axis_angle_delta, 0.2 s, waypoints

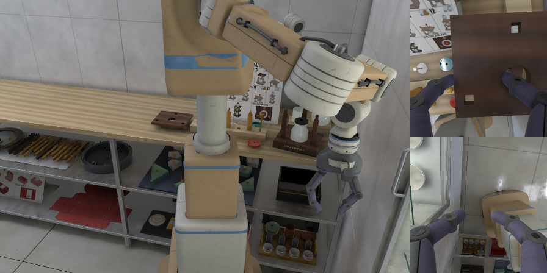R 262 -421 294, -4 -11 -99, -98 21 2, 33, tips 0 -25 146, 0 25 146. L 357 440 308, 13 30 -95, 93 -36 1, 60, tips 0 39 146, 0 -38 146. Base. Camera -27 -1052 838, 1 87 -49, 100 -1 0

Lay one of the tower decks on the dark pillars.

right position: 0.0 0.0 0.0; gripper: 3.3; thumb: 0.0 -0.1 0.0; index: 0.0 0.0 0.0
left position: 0.1 -5.0 -1.0; rotation: -0.18 -0.02 -0.98 2.5; gripper: 4.5; thumb: 0.0 -3.5 -1.1; index: 0.0 4.9 -1.9
base: 0.0 0.0 0.0
